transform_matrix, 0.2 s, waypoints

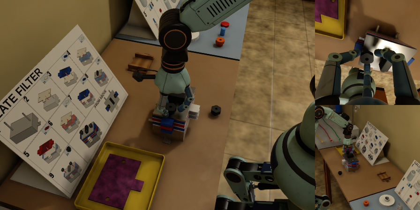R 370 131 129, 0 0 -100, -10 -100 0, 39, tips 0 -27 146, 23 14 147, -25 13 147. Camera 176 647 707, 29 -63 -72, -91 -42 0
matrix: 0.995 -0.099 0.003 0.370 -0.099 -0.995 -0.005 0.131 0.003 0.005 -1.000 0.129; gripper: 0.039; thumb: 0.000 -0.027 0.146; index: 0.023 0.014 0.147; middle: -0.025 0.013 0.147

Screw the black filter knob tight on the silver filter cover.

matrix: 0.918 0.396 0.005 0.370 0.396 -0.918 -0.003 0.131 0.003 0.005 -1.000 0.129; gripper: 0.041; thumb: 0.000 -0.028 0.146; index: 0.024 0.015 0.147; middle: -0.025 0.014 0.146
